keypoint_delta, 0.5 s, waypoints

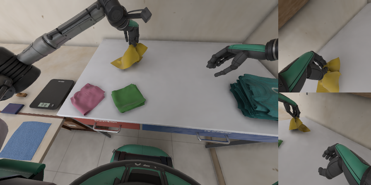R 309 272 298, -38 92 -4, -14 -2 99, 37, tips 15 21 124, 21 72 125, 4 72 125, -13 73 121, -27 75 109. L -29 255 466, 4 99 12, -31 12 -94, 0, tips 17 -49 120, 21 -61 126, 5 -61 124, -13 -56 122, -28 -58 109. Base. Head 6 46. Camera 1236, -1 83 56, 100 2 0

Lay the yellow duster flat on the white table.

R525517493467486507475487498t500501500i500500500m500500500r500501500l500499500 L612464418492499471492504471t502482491i499518493m500505498r500500500l500499500 B500500500
